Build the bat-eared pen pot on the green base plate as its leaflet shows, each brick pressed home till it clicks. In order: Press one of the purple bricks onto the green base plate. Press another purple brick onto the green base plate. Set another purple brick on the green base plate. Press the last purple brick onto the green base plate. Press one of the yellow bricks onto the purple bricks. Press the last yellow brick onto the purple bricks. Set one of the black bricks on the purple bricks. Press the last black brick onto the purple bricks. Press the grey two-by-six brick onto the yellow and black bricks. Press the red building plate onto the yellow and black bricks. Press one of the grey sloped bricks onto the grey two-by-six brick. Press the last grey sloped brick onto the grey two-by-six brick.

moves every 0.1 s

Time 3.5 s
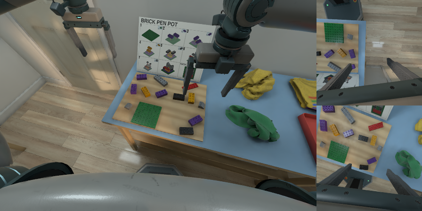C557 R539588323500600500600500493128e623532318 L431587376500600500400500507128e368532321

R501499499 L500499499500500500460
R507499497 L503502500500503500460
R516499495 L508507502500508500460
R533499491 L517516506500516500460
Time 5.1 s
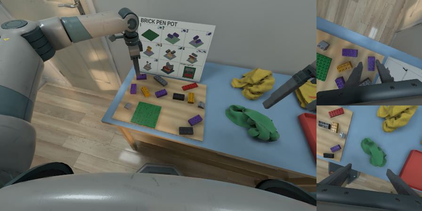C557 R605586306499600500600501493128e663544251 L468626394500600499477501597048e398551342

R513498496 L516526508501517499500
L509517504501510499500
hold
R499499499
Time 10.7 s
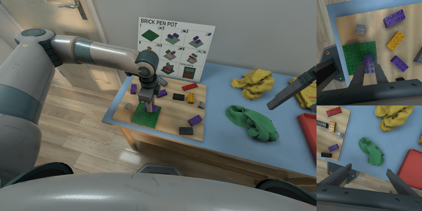C557 R607586306500600500600500493128e664544248 L488634336500600500527500596030e404558344

hold
L500501500
L500503500
L500505500500501499500
L500506500
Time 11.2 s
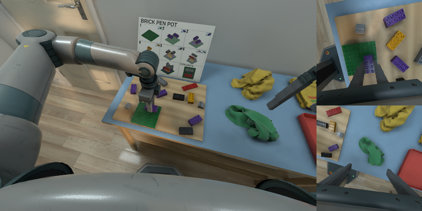C557 R607586306500600500600500493128e664544248 L488635336500600500527500596030e404558344

L500509500
L499512499
L499514499
L499517499
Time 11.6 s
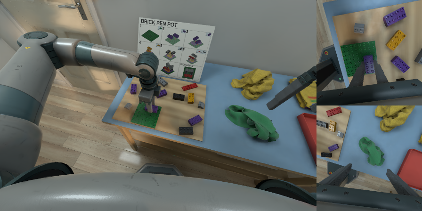C557 R607586306500600500600500493128e664544248 L488636337500600500528500596030e404560344

L499517499
L499514499
L499508499
L499502499
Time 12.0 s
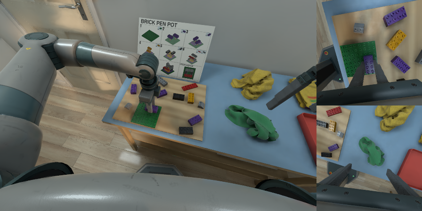C556 R607586306500600500600500493128e664544249 L488637337500600500528500596030e404560345

L499501499
hold
hold
hold
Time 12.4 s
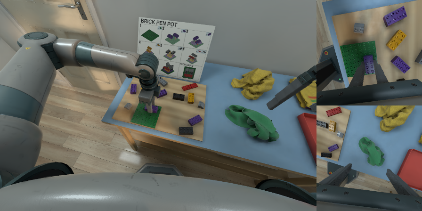C557 R607586306500600500600500493128e664544248 L488636336500600500528500596030e404560344

hold
hold
L499501499500500500518
hold
hold
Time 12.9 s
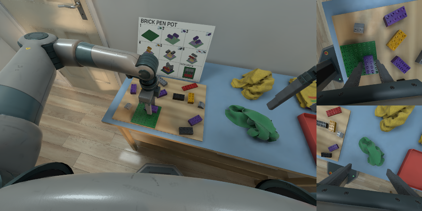C557 R607586306500600500600500493128e664544248 L488637336500600500528500596048e404560344

hold
L500494499
L500485499
L503477506500495500500e505482503
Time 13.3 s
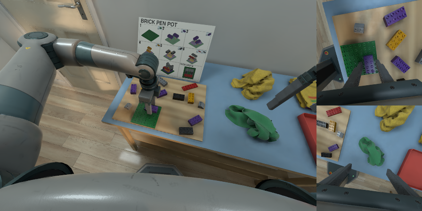C557 R607586306500600500600500493128e664544248 L488636336500600500528500596048e404559344

L508472517500486500500
L516476532500474500500
L524484547500463500500
L527495554500458500500
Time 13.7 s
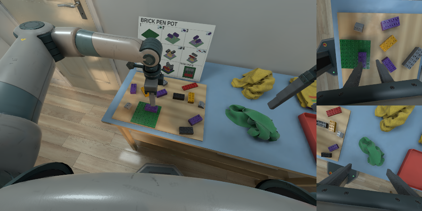C557 R607585306500600500600500493128e664544248 L493627345500600500504500600048e408553346

L527504554500458500500
L522510544500465500500
L514514530501476500500
L507513517501486499500
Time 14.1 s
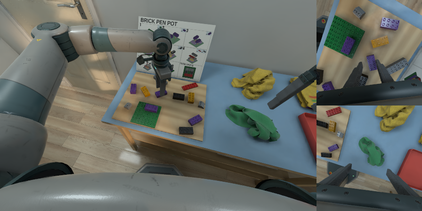C557 R607585305500600500600500493128e663544248 L500629360499600499464501593048e417555347

L503509507
hold
L500501500501500500500
hold
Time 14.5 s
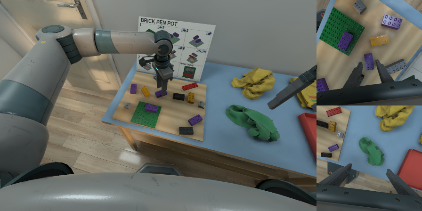C557 R607585305500600500600500493128e664544248 L502632362500600500459500591048e418557348

hold
L498506499
L498512499
L498515499
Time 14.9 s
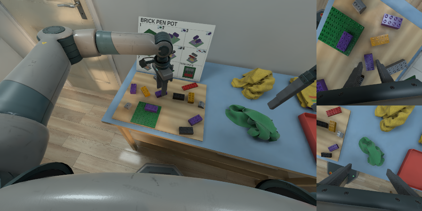C557 R607585305500600500600500493128e663544248 L501633362500600500459500591048e418558348

L499514499
L499509499
L500505499
hold
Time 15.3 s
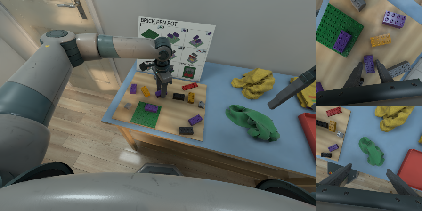C557 R607585305500600500600500493128e663544248 L501637362500600500459500591048e418560347

hold
hold
L499499499500500500460
L499499499500500500460
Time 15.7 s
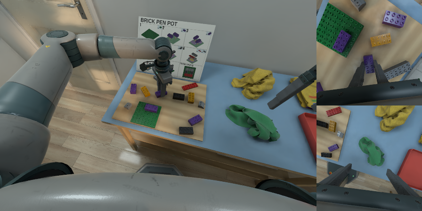C557 R607585305500600500600500493128e663544248 L501637362500600500459500591031e418560347

L499499499500500500469
hold
L499497500
L499488499e501490501
L498476498
L494461492500504500500
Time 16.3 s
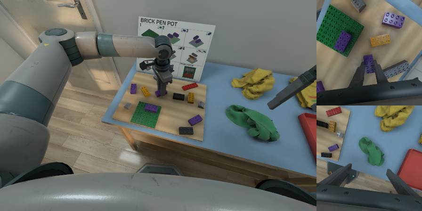C557 R607586305500600500600500493128e664544248 L501635362500600500459500591030e418558347

L488452482500509500500
L477458465500518500500
L467472448500526500500
L458486437499532500500
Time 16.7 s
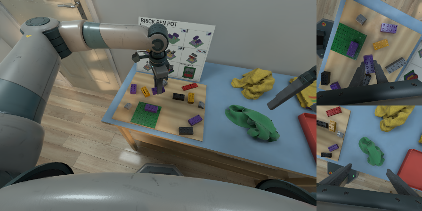C557 R607586305500600500600500493128e663544248 L496622353500600501475499597030e411551346

L455494432499534500500e458494487
L456499433499534501500e462497487
L460503438499531501500
L468513450499525501500
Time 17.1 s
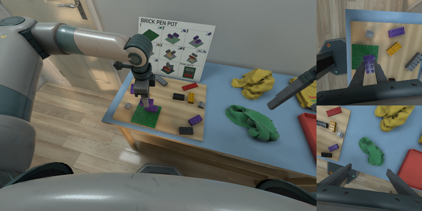C557 R607586306500600500600500493128e664544248 L482621332501600501512498599030e398549342

L477522464498518501500
L486528478
L493527489499505500500
L497518495
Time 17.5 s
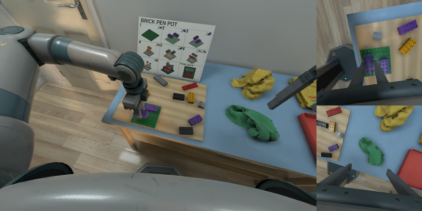C557 R608586306500600500600500493128e664544248 L477628324500600500527500596030e394555340

L498509498
hold
hold
hold
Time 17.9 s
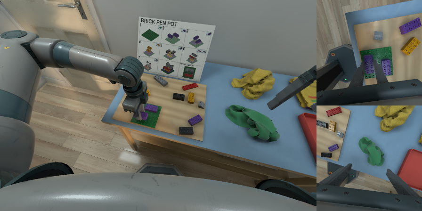C557 R608586306500600500600500493128e664544248 L476631323500600500528500596030e393557340

L500503499
L500507499
L500510499
L499510499
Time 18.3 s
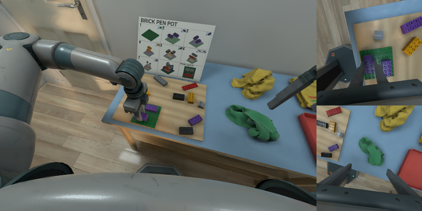C557 R607586306500600500600500493128e664544248 L476633323500600500528500596030e393558340

L499509499
L499508499
L499510499
L499513499
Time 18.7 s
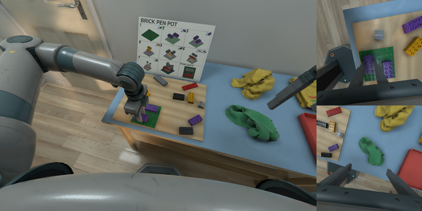C557 R607586306500600500600500493128e664544248 L476636323500600500528500596030e393561340

L499515499
L499518499500500500500
hold
L499515499
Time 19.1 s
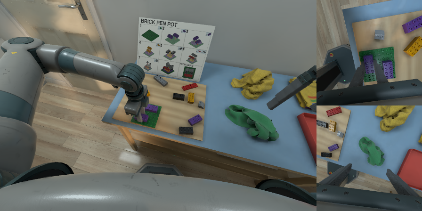C556 R608586306500600500600500493128e664544249 L476637324500600501528499596030e393562340

L499509499
L499503499
L499501499
hold
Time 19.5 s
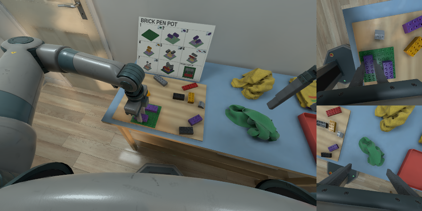C557 R607586306500600500600500493128e664544249 L476636323500600500528500596030e393561340

hold
hold
hold
L499501499500500500518
hold
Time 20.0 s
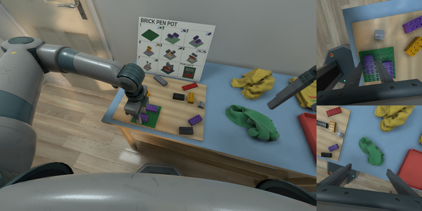C557 R607586306500600500600500493128e664544248 L476637323500600500528500596048e394561340

hold
hold
L499498499
L499490499
L499480501500502500500
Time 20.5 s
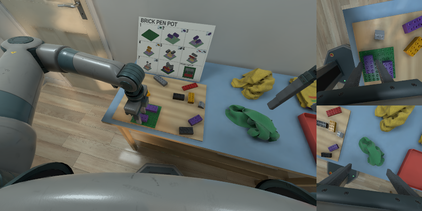C557 R607586306500600500600500493128e664544248 L476635323500600500528500596048e394561340

L496470509500508500500
L493465520500517500500
L487473534500529500500
L483484546500539500500
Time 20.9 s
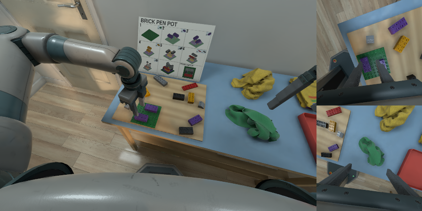C557 R607586306500600500600500493128e664544248 L474626330500600500548500588048e390553339

L480494554500545500500e480488490
Re500498500 L479499557500548500500e482492491
L478501559500550500500e485496492
L478503559501551500500e489498494
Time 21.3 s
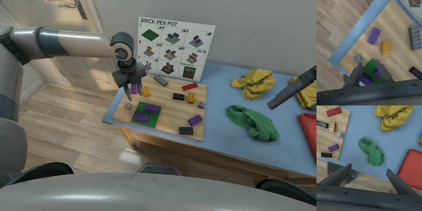C557 R608586306500600500600500493128e664544248 L468625347500600499582500557048e385550336

L479507556501548500500e495502497
L481512550501542500500e498503499
L486515537501532500500e500507500
L491517524501521500500
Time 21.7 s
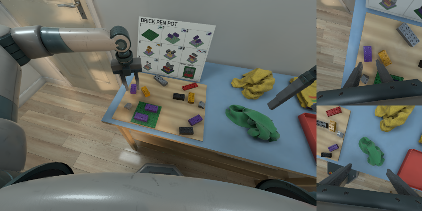C557 R608585305500600500600500493128e664543248 L462629364500600499600500509048e383551335

L495513512
hold
hold
L499501499
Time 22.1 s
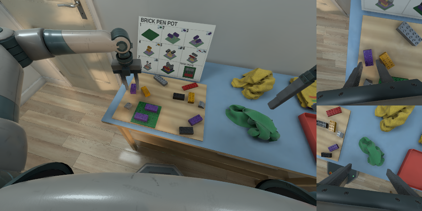C557 R608585305500600500600500493128e664544248 L461632367500600499600500502048e384552335

hold
hold
hold
L499506499500501499500
L499512499
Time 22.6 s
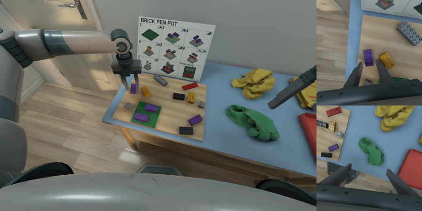C557 R608585306500600500600500493128e664544248 L461633367500600500600500502048e383553335

L499515499
L499514500
L499509500
hold
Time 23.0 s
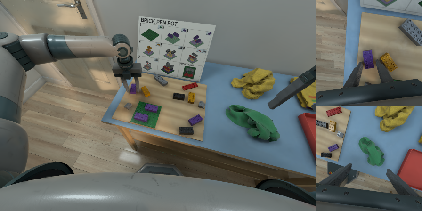C557 R608585306500600500600500493128e664544248 L461637367500600499600500502048e383556335

L499501499
hold
hold
L499499499500500500460
L499499499500500500460
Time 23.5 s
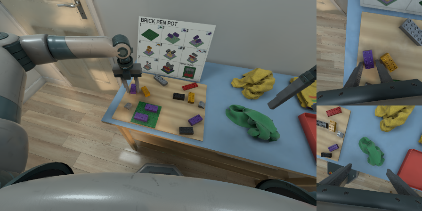C557 R608585306500600500600500493128e664544248 L461637367500600500600500502047e383556335

L499499499500500500460
L499499499500500500490
L500494499501500500490
L500485500501500500490
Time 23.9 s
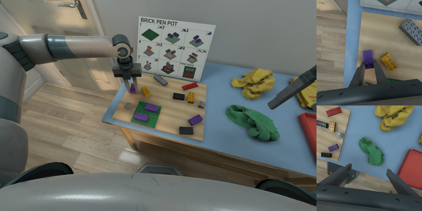C557 R608585306500600500600500493128e664544248 L461637366500600500600500502030e383556335

L501473495500501500500
L504461487500503500500
L509459472500506500500
L516464456500511500500e503479502
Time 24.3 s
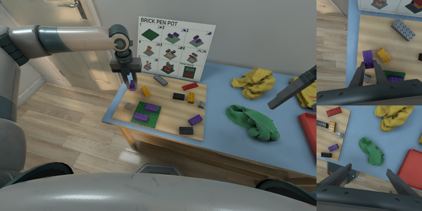C557 R608585305500600500600500493128e664544248 L463627363500600500600500499030e383551334

L520476442499514500500e508484504
L524486434499516500500
L522493436499516500500
L520496443499514500500
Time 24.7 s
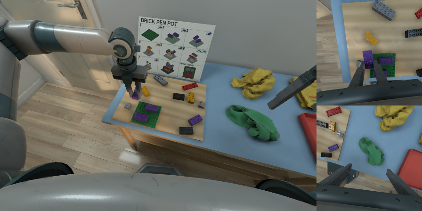C557 R608585306500600500600500493128e664544248 L470621344500600501598500483030e385546336

L515502456499511500500
L510513470499507500500
L505521483
L501524492
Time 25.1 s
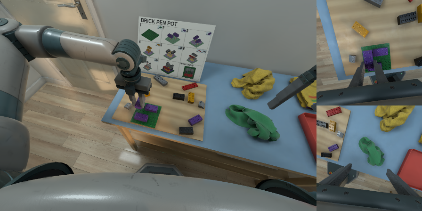C557 R607585306500600500600500493128e664544248 L474625333500600500596500473030e390549339

L500520497
hold
hold
hold
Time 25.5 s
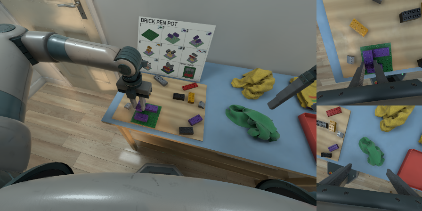C557 R608585306500600500600500493128e664544248 L474629332500600500596500473030e390552339

hold
L499504498
L499508498
L499511498500501500500
L499511498
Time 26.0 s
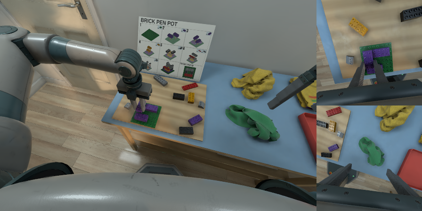C557 R608585306500600500600500493128e664544248 L474630332500600500596500473030e390554339

L500510498
L500509497
L500508498
L500508498
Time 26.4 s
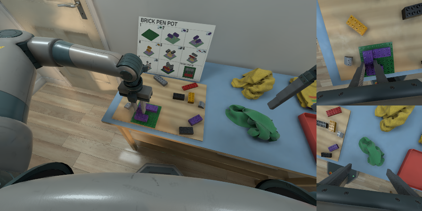C557 R608585306500600500600500493128e664544248 L475634331500600500596500472030e391556339

L499510499
L499514499
L499517499
L499520499
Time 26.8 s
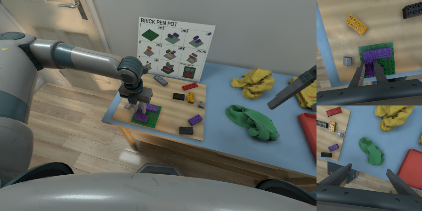C557 R608585306500600500600500493128e664544248 L475636332500600501596500472030e391558339

L499518499
L499517499
L499509499
L499501499
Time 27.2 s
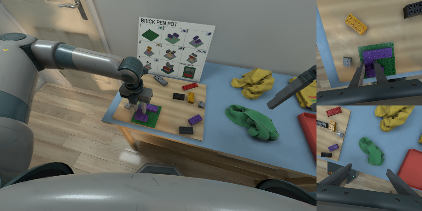C556 R608586306500600500600500493128e664544249 L475637332500600500596500472030e391558339

L499499499
hold
hold
hold
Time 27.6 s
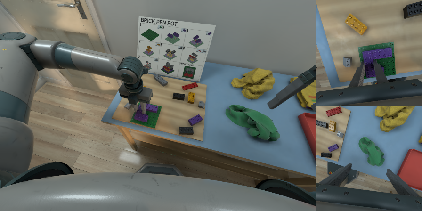C557 R607585306500600500600500493128e664544248 L475636331500600500596500472030e391558339

hold
hold
L499500499500500500518
hold
hold
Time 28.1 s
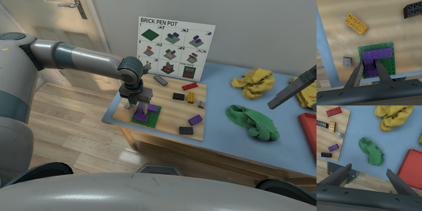C557 R608585306500600500600500493128e664544248 L475637331500600500596500472048e391558339

L499499499
L499493499
L499483499
L508471498500502499500e507480504
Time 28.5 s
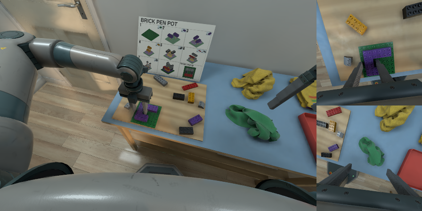C557 R608585306500600500600500493128e664544248 L475634331500600500596500472048e391557339

Re500499501 L522461496500507499500e522472511
L541462494500513500500
L559473491500519500500
L573485489500523500500
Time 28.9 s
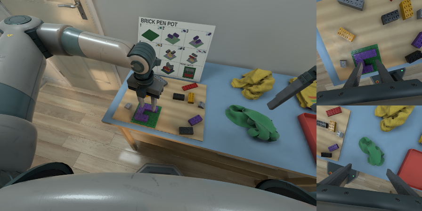C557 R608586306500600500600500493128e664544248 L486624330500600500592500461048e402549344

L579494488500525500500
L581499487500526500500
L581500487500526499500
L582502487500526499500
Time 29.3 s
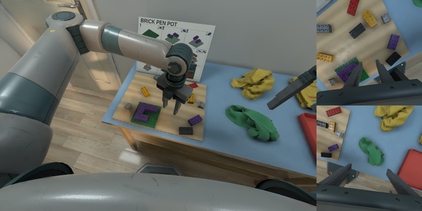C557 R607586306500600500600500493128e663544248 L515623326499600499575500433048e430549350

L582503487500526499500
L578508488500525499500e578507493
L571515489500523499500e572509489
L556521491501518499500
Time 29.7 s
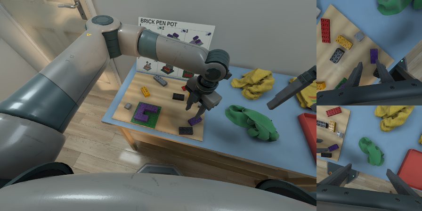C557 R607586306500600500600500493128e663544248 L537625323499600499556500417048e457551348

L536523494501512498500
L518520497
hold
L502505500500501499500
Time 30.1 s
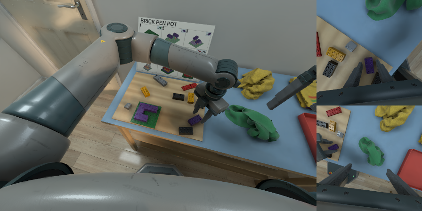C557 R607586306500600500600500493128e663544248 L547632321500600499547500412048e466555346

hold
hold
hold
L498506500
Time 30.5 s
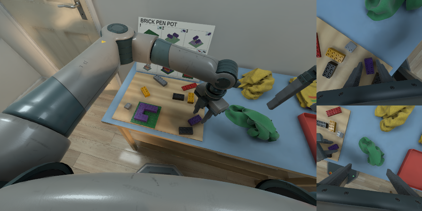C557 R607586306500600500600500493128e663544248 L547633322500600499547499412048e466555346

L498512500
L498515500
L499514500
L499509499
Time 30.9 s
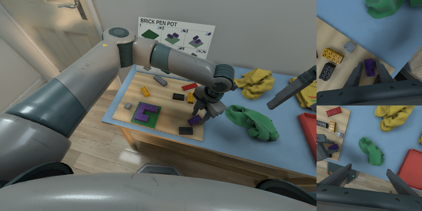C557 R607586306500600500600500493128e663544248 L547637322500600499547499412048e466558346

hold
L499501499
hold
hold
L499499500501500500460
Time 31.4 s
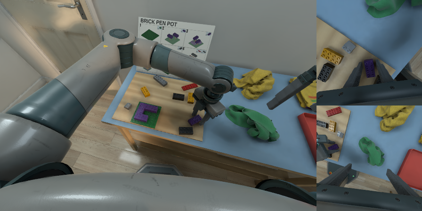C557 R607586306500600500600500493128e663544248 L547638322500600499547499412048e466559346

L499499500501500500460
L500499499501500500460
L500499499500500500490
L499494499500500500490
